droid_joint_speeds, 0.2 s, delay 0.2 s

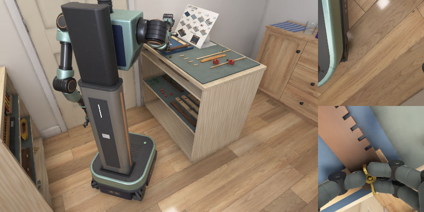R joints 55 -8 52 -5 -107 171, 658 -164 843, 0 0 -100, -97 -25 0, 4, tips 0 -14 129, 12 4 129, -12 9 131. L joints -32 4 66 0 -35 -89, 80 286 368, 0 6 -100, 3 100 6, 126, tips 0 75 145, 12 -74 147, -12 -74 147. Torso joints 618. Base. Camera -848 -499 1480, 75 20 -62, 26 -97 0

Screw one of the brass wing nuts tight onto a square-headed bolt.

[0.02, 0.00, 0.00, 0.00, -0.02, -0.15, 0.96, 0.000, -0.020, 0.008, 0.000, 0.017, 0.006, 0.000, 0.028, 0.011, 0.00, 0.00, 0.00, 0.00, 0.00, 0.00, 0.00, 0.000, 0.000, 0.000, 0.000, 0.000, 0.000, 0.000, 0.000, 0.000, 0.000, 0.000, 0.000, 0.00]
